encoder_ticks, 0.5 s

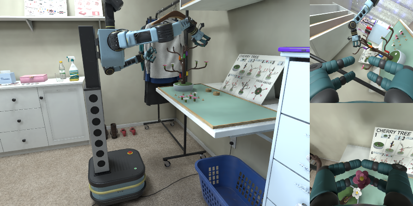R joints 97 38 -82 84 64 -60 131, 694 -147 1159, 76 18 -62, 21 -98 -2, 0, tips 19 -7 109, 19 7 108, -19 12 110, -19 -11 110. L joints -16 34 19 122 130 -59 -47, 423 198 1097, 42 -89 17, -32 -32 -89, 24, tips 18 20 109, 19 -20 109, -19 -20 109, -19 20 109. Torso joints 708. Base. Camera -69 -1425 1168, 27 92 -29, 96 -29 -3
3154,2483,1110,3006,2781,1366,3533,0,19,-7,109,19,7,108,-19,12,110,-19,-11,110,1866,2437,2263,3432,3522,1373,1509,24,18,20,109,19,-20,109,-19,-20,109,-19,20,109,708,0,0,2048

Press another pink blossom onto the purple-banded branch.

3231,2208,1097,2771,2737,1286,3618,0,19,-4,107,19,3,105,-19,5,105,-19,-4,105,1865,2436,2262,3430,3522,1372,1507,24,18,20,109,19,-20,109,-19,-20,109,-19,20,109,709,0,0,2048
